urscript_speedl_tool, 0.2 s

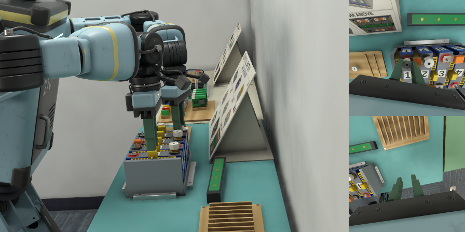R -81 364 1143, 0 100 -2, -9 -2 -100, 24. L -25 439 1532, 0 100 0, -36 0 -93, 23. Base. Camera 572, -2 26 97, 100 9 0

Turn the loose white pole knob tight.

speedl(in_tool([0.000, 0.000, 0.000, 0.00, 0.00, 0.00]), a=5) # right
rq_move(199) # right
speedl(in_tool([-0.001, 0.000, -0.005, 0.00, 0.00, 0.02]), a=5) # left
rq_move(171) # left
set_base([0.000, 0.000, 0.00])
